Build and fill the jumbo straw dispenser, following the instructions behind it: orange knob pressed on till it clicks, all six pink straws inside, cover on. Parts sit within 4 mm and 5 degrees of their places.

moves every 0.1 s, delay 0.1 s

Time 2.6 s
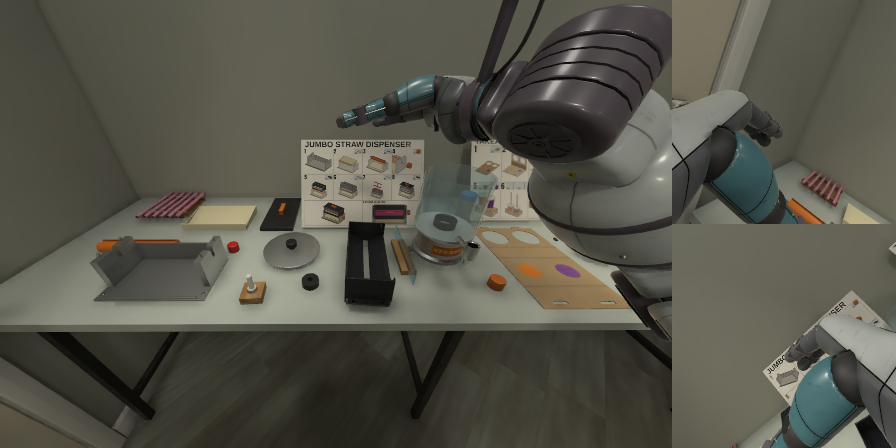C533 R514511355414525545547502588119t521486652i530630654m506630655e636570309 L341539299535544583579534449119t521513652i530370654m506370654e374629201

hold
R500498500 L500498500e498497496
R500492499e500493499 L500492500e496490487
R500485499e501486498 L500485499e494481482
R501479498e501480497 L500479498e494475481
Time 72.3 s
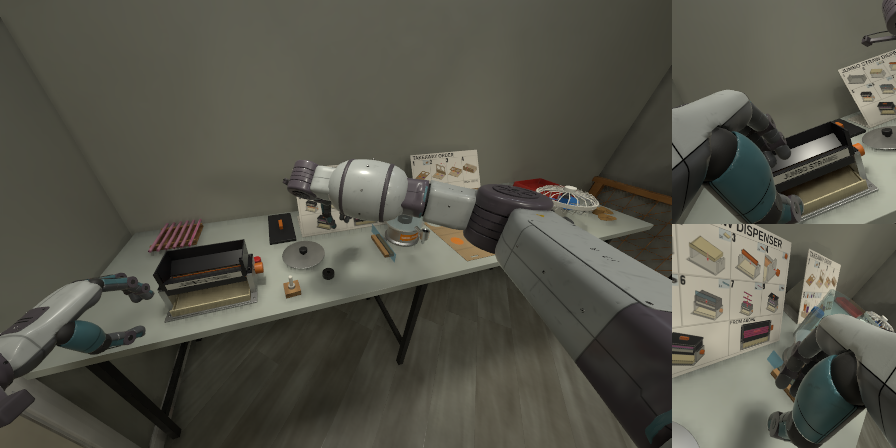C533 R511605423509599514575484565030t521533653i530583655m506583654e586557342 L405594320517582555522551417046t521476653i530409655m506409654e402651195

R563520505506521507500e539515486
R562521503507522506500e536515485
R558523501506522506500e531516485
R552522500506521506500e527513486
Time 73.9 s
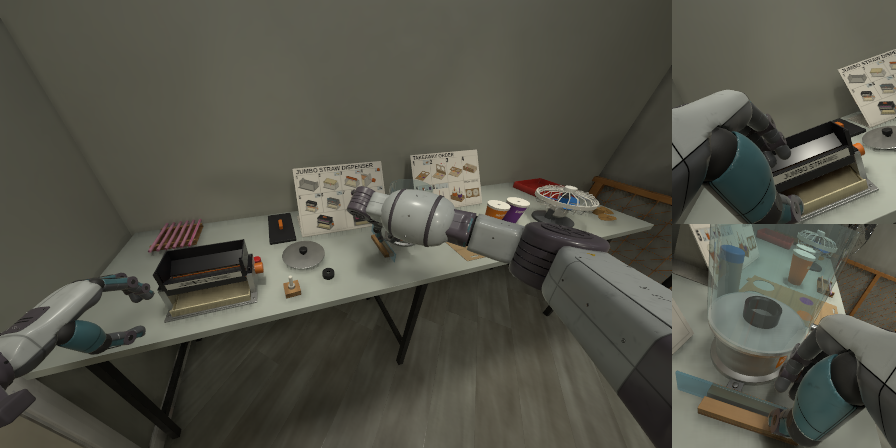C533 R552630430504597524598492519020t522537653i530578655m506578654e605571333 L405594320516582555522551417046t521476653i530409655m506409654e402651194

R500513500t500500501i500499500m500499500
R500510500t500501500i500499500
R500506500t501507498i500496498m500497499
Rt500501500i500502500m500500501
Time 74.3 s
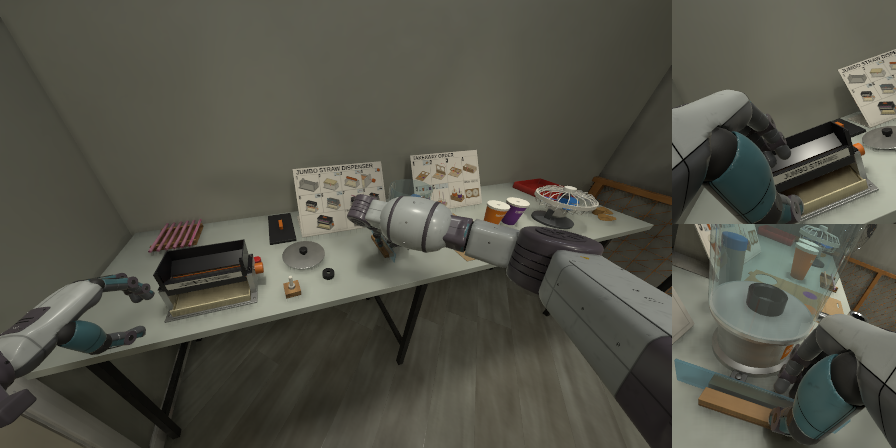C533 R552636431503597525598491519015t522540652i530574654m506576654e604573333 L405594320516582555522551417046t521476653i530409655m506409654e402651194

Rm500501501
hold
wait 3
R501500500
hold
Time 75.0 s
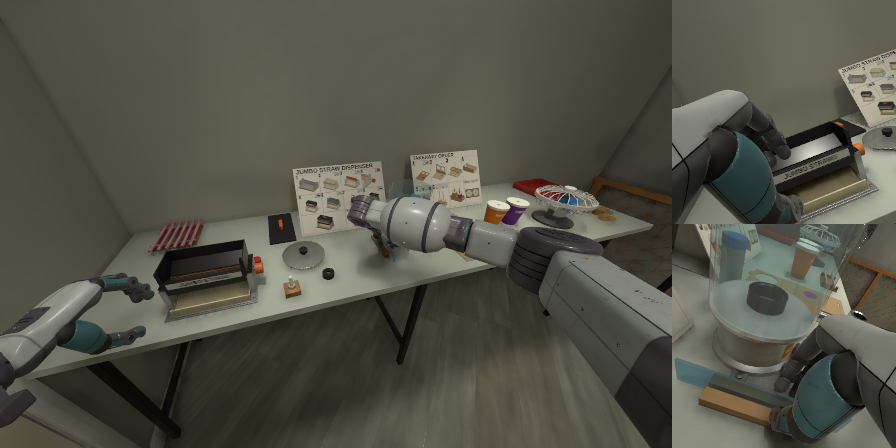C533 R552636431503597525598491519018t522539653i530577654m506577655e604573333 L405594320516582555522551417046t521476653i530409655m506409654e402651194

hold
hold
Rt500503500i500497500m500496499
Rt500505500i500496500m500494499
Ri500496500
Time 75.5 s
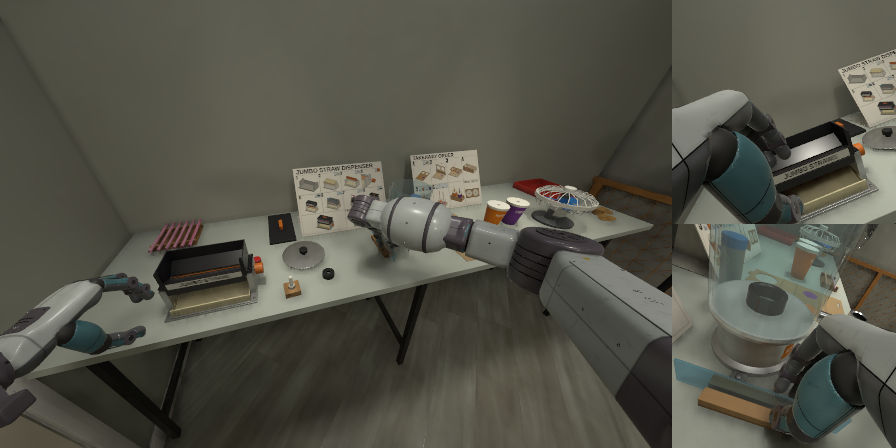C533 R552636431503597525598491519013t522541653i530575654m506574654e604573333 L405594320516582555522551417046t521476653i530409655m506409654e402651194

Rt500504500i500496500m500496500
Rt500504500i500496500m500496500
Rt500504500i500495500m500496500
Rt500504500i500495500m500496500
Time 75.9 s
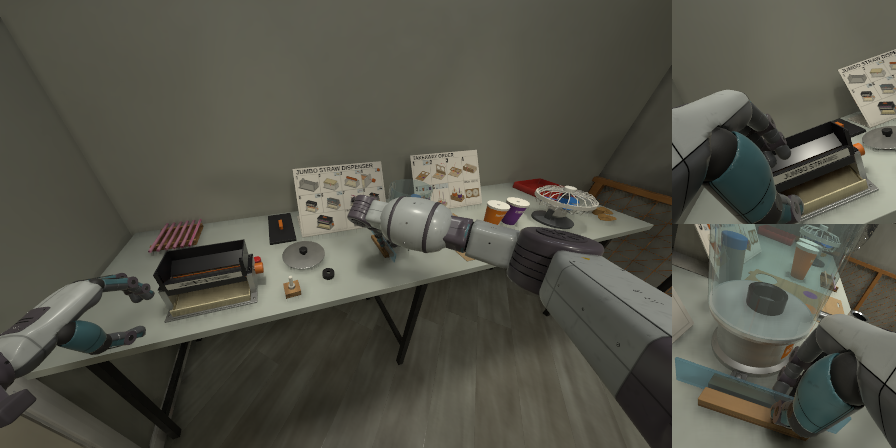C533 R552636431503597525598491519004t522546653i530571655m506569654e604573333 L405594320516582555522551417046t521476653i530409655m506409654e402651194

Rt500499500i500495500m500501500
Rt500506498i500497499m500498499
Rt502521492i500489495m500493497
Rt504534485i499481491m501489495
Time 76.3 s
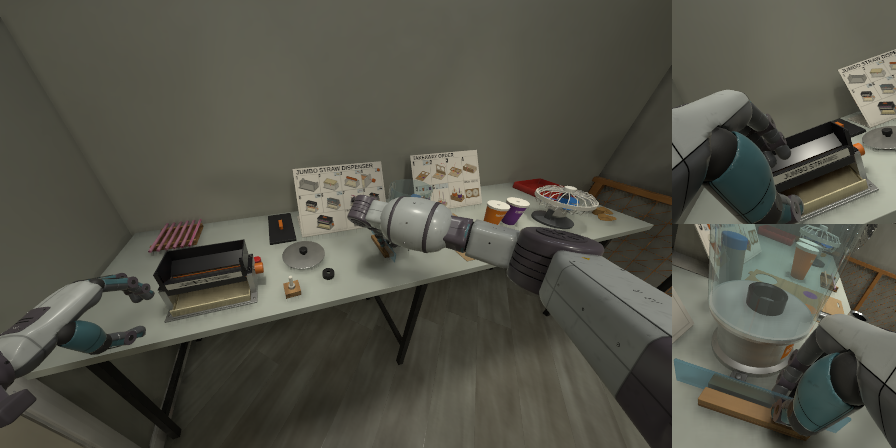C533 R552636431503597525598491519000t522547653i530567655m506568654e604573333 L405594320516582555522551417046t521476653i530409655m506409654e402651195

Rt505536483i499478489m501488494
Rm501488494
hold
Ri500478489
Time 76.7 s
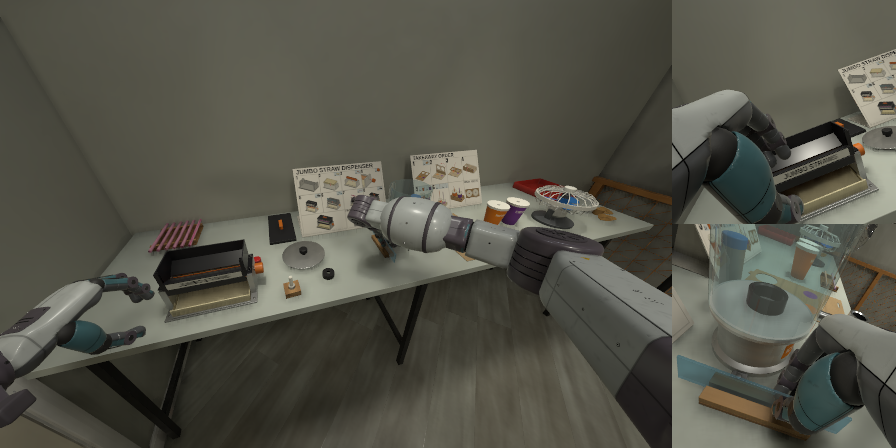C533 R552636431503597525598492519000t521549652i529566654m506568654e604573333 L405594320516582555522551417046t521476653i530409655m506409654e402651195

hold
hold
R499489499
R496476498500499500500
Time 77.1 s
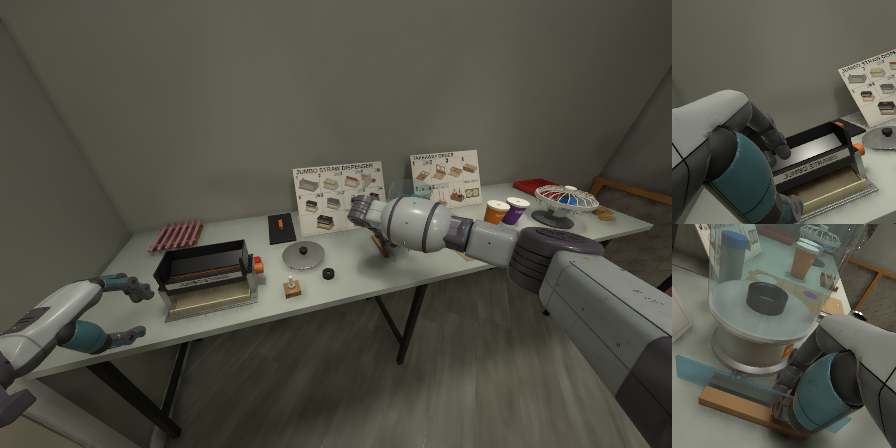C533 R552636431504597525598491519000t522549652i531566654m506568654e604573333 L405594320516582555522551417046t521476653i530409655m506409654e402651194

R489466494500496500500
R480464489500493500500e503485503
R469459485500490500500e501483504
R462456482500488500500e500482504
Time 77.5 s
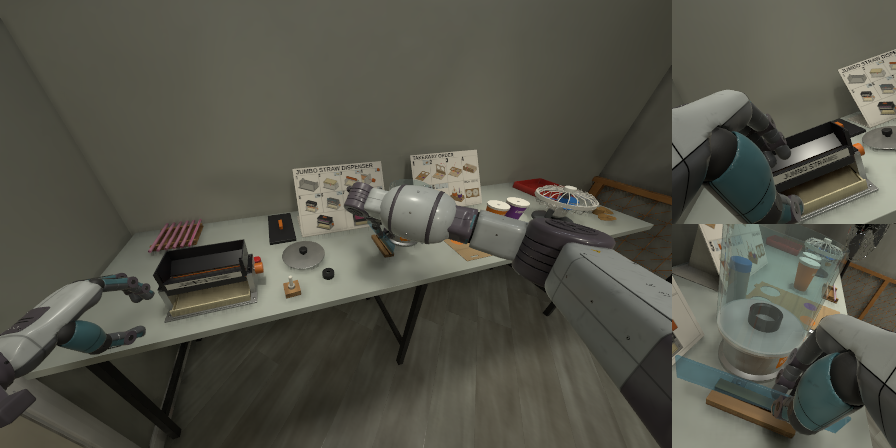C533 R546622428502597526596491526000t522549652i531566654m506568654e606569333 L405594320516582555522551417046t521476653i530409655m506409654e402651195

R457456479500486501500e497482505
R456458478500485501500e496482505
R452463477500484500500e491486506
R448470476500482500500e488488507
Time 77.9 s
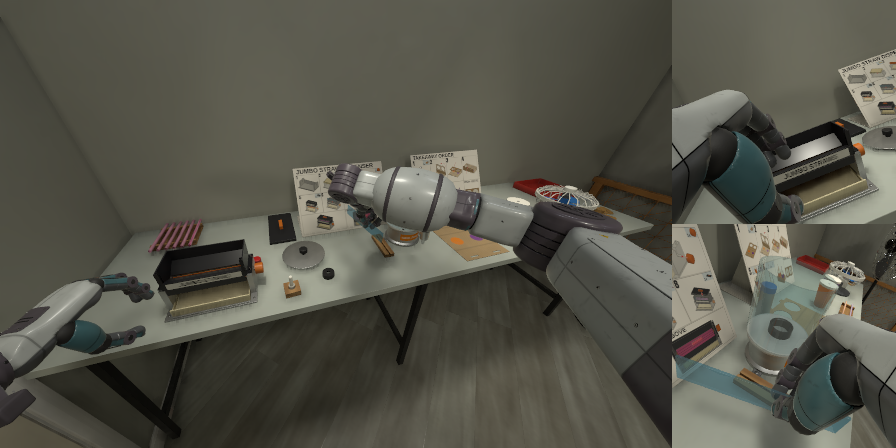C533 R525602418495596526587491548000t522549652i531566654m506568654e604560336 L405594320516582555522551417046t521476653i530409655m506409654e402651195

R444478475500481500500e484492508
R444485474499481500500e482495508
R442491474499480500500e480498508
R441496474500480501500e477498508
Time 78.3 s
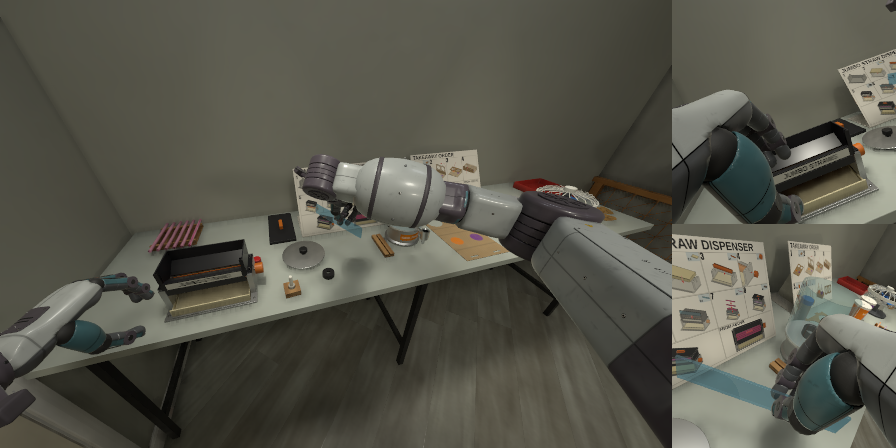C533 R504595408490597524573491568000t522549652i531566654m506568654e599557338 L405594320516582555522551417046t521476653i530409655m506409654e402651195

R440499474500480501500e475499508
R441499475500480500500m500487493e473500508
R441500475499479500500e473502507
R440500475499480501500e473502506
